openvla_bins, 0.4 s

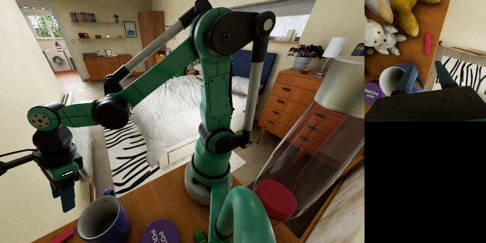R -248 158 272, -17 93 31, -84 -31 45, 39. Camera 405, 0 -83 -56

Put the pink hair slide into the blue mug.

112 179 143 131 184 162 130
